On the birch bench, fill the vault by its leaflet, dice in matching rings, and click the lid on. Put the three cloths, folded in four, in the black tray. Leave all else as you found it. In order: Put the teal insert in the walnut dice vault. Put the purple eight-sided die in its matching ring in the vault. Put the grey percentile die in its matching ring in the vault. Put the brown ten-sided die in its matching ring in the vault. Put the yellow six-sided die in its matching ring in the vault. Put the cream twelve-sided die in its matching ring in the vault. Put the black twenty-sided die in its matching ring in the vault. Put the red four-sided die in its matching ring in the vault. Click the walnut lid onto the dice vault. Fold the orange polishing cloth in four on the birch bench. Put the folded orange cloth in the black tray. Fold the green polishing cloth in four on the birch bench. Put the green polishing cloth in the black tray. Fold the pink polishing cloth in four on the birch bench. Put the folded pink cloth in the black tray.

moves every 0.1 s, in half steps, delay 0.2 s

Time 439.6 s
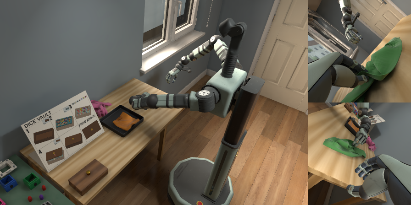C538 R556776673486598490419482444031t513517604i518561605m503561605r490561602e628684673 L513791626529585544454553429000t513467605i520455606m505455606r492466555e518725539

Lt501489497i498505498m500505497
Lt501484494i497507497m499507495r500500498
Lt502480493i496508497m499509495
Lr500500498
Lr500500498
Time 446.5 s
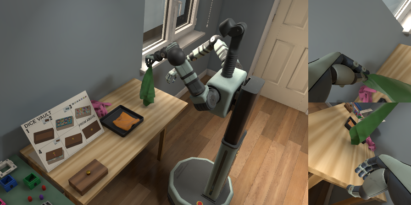C538 R556776673486598490419482444031t513517604i518561605m503561605r490561602e628684673 L509709615484598514571521433000t512463605i522459605m504457606r492464547e540644527

hold
hold
hold
hold
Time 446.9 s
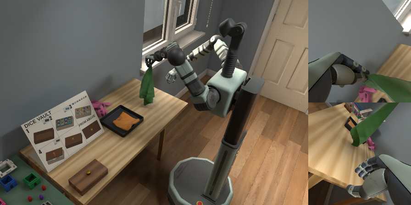C538 R556776673486598490419482444031t513517604i518561605m503561605r490561602e628684673 L509709615484598514571521433000t512463605i522459605m504457606r492464547e540644527

hold
hold
hold
hold
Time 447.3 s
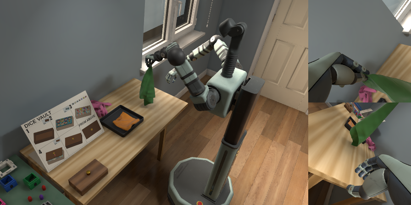C538 R556776673486598490419482444031t513517604i518561605m503561605r490561602e628684673 L509709615484598514571521433000t512463605i522459605m504457606r492464547e540644527

hold
hold
hold
hold
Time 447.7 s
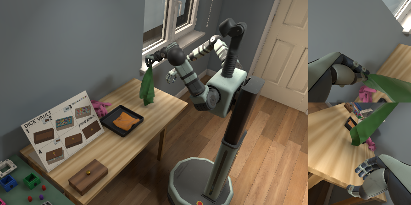C538 R556776673486598490419482444031t513517604i518561605m503561605r490561602e628684673 L509709615484598514571521433000t512463605i522459605m504457606r492464547e540644527

hold
hold
hold
hold
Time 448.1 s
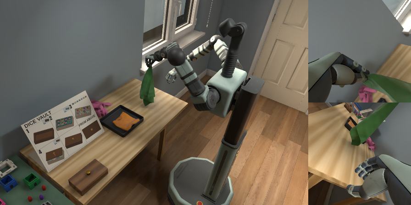C538 R556776673486598490419482444031t513517604i518561605m503561605r490561602e628684673 L509709615484598514571521433000t512463605i522459605m504457606r492464547e540644527

hold
hold
hold
hold
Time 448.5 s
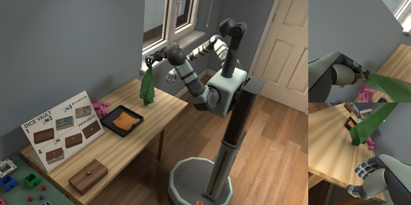C538 R556776673486598490419482444031t513517604i518561605m503561605r490561602e628684673 L509709615484598514571521433000t512463605i522459605m504457606r492464547e540644527

hold
hold
hold
hold
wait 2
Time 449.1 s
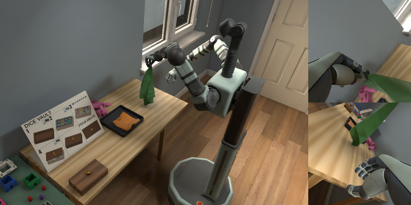C538 R556776673486598490419482444031t513517604i518561605m503561605r490561602e628684673 L509709615484598514571521433000t512463605i522459605m504457606r492464547e540644527

hold
hold
hold
hold
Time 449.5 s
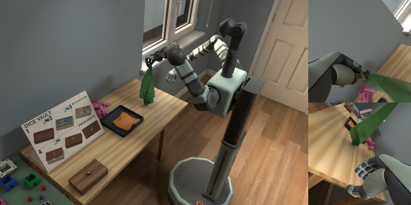C538 R556776673486598490419482444031t513517604i518561605m503561605r490561602e628684673 L509709615484598514571521433000t512463605i522459605m504457606r492464547e540644527

hold
hold
hold
hold
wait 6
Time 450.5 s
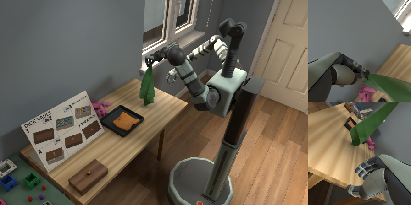C538 R556776673486598490419482444031t513517604i518561605m503561605r490561602e628684673 L509709615484598514571521433000t512463605i522459605m504457606r492464547e540644527

hold
hold
hold
hold
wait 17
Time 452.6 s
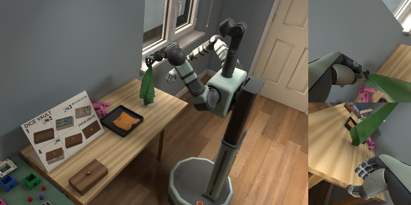C538 R556776673486598490419482444031t513517604i518561605m503561605r490561602e628684673 L509709615484598514571521433000t512463605i522459605m504457606r492464547e540644527

hold
hold
hold
hold
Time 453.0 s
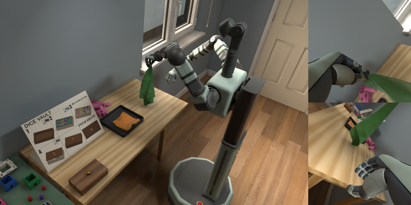C538 R556776673486598490419482444031t513517604i518561605m503561605r490561602e628684673 L509709615484598514571521433000t512463605i522459605m504457606r492464547e540644527

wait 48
R500496493497506500500t500499500i500502500m500502500r500502500 L500498497500496497500
R499492488493510497500t500495500i500505500m500505500r500505500 L499496496499490496500
R497490485492514496500t500494500i500506500m500506500r500506500 L499496496498484494500
R497488482489518495500m500505500 L497496495499480491500
R496486481488520496500 L497498495498480490500
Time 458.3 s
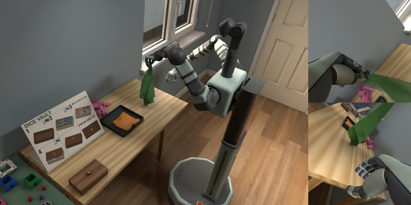C538 R556775672486598487416482448037t513515604i518564605m503564605r490564602e628684674 L509709615486598513575519436000t512463605i522459605m504457606r492464547e540644528

R496486481488518496500 L495498493498480490500
R496486481487518495500 L495496493498478490500
R496488481487520495500 L495496493498478490500
R496488481489520495500 L495498493498480490500
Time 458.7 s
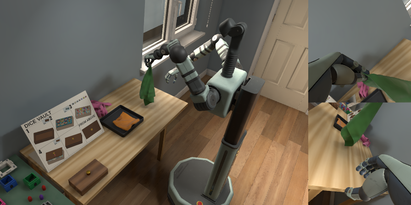C538 R555773668487597481410480462043t513511604i518567605m503568605r490567602e631682674 L508709615492599509584512448000t512462605i522459605m504457606r492464547e542643532

R496486481489518495500 L495498493499480491500
R496486481487518495500 L495498493499478491500
R496488481487520495500 L497498492498478490500
R498488480488520496500 L497498492498480490500
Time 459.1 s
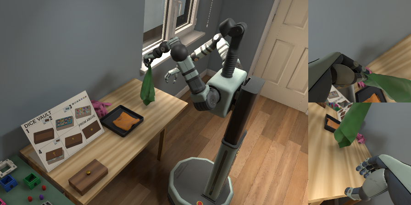C538 R554770664487596474404481477043t513511604i518567605m503568605r490567602e633681674 L507709614498600507592505462000t512462605i522458605m504458606r492464547e544643536

R498488480488520496500 L497496495499480491500t502484494
R499488481487518495500 L495496493499480491500
R497486482488518494500 L495496493498478490500
R496486481489520495500 L495498493498480490500t502484494m500510495
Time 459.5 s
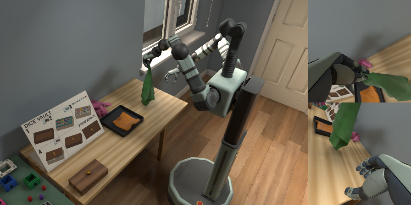C538 R553768660486593466402483494043t513511604i518567605m503568605r490567602e635680674 L507708613504600505597497476000t512461605i522458605m504457606r492464547e545644541

R496488481488520496500 L495498493498480490500
R498488480487520495500 L497498492498478490500e512506528
R498488480487518495500 L498498494498480490500e516506530
R496488481488518496500 L495496493499480491500
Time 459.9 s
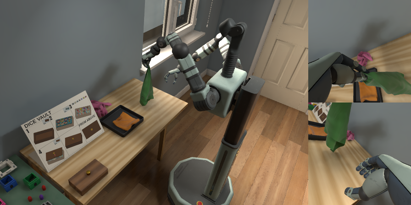C538 R552766657484590460401487510043t513511604i518567605m503568605r490567602e637679674 L506708613511599504599489492000t512461605i522458606m501459606r492464547e547645545

R496488481489520495500 L495496493499480491500e519506531
R498488480489520495500 L495498493498480490500e523506533
R498488480487518495500 L497496492498478490500e520508532
R499488481487518495500 L497498492499478491500e512514531
